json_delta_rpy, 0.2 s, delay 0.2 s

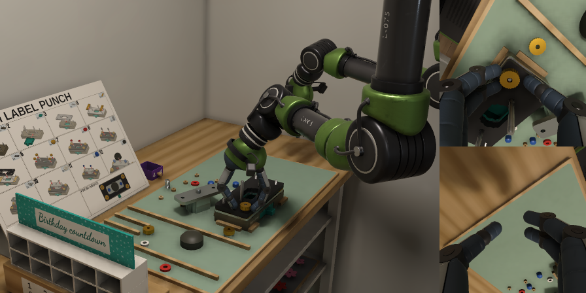R 442 -331 112, 0 0 -100, -86 50 0, 27, tips 0 -23 145, 12 22 146, -12 22 146. L 391 68 68, 0 -1 -100, 85 53 -1, 27, tips 0 22 145, 12 -22 147, -12 -21 146. Base. Camera -111 1019 630, 48 -80 -37, -85 -52 2

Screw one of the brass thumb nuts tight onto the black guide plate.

{"right": {"grip": 0.22}, "left": {"position": {"x": -0.3, "y": -0.3, "z": 0.1}, "rotation": {"roll": 0.0, "pitch": -0.2, "yaw": 8.2}, "grip": 0.23}}
